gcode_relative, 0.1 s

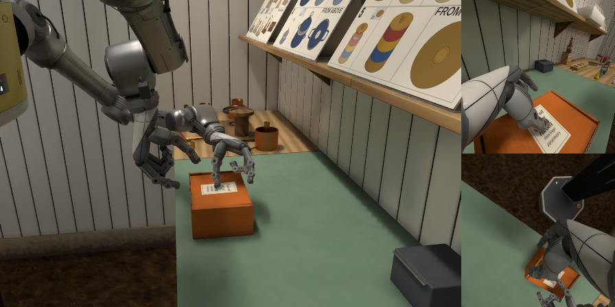R 501 -148 999, 76 5 -64, -65 0 -76, 31, tips 13 18 134, 16 84 135, 7 47 80, -11 44 72. L 617 25 897, -9 -69 -72, -91 34 -21, 48, tips 11 -7 134, 16 -96 135, 7 -47 80, -11 -43 72. Base. Camera 532 -886 1304, 8 94 -35, 100 -9 -1

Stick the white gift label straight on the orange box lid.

T1 G91 G1 X-0.1 Y-1.4 Z-0.2 A0.0 B0.0 C0.0 S30.5
T2 G91 G1 X-9.9 Y-0.6 Z0.3 A0.0 B0.0 C0.0 S48.8
